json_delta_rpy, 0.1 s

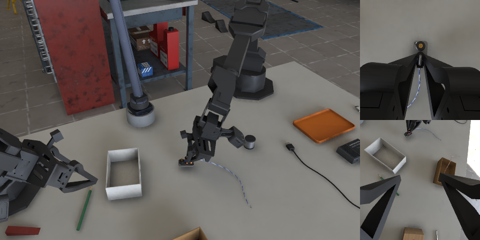R 347 -302 1038, 8 65 -75, 95 18 26, 66. L 289 4 855, -21 -26 -94, -83 56 3, 10. Camera 775 -370 1482, -64 45 -62, 57 82 0

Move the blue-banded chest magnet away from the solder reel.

{"left": {"position": {"x": 0.5, "y": -1.0, "z": -5.2}, "rotation": {"roll": -0.1, "pitch": 0.0, "yaw": -0.1}, "grip": 0.11}}
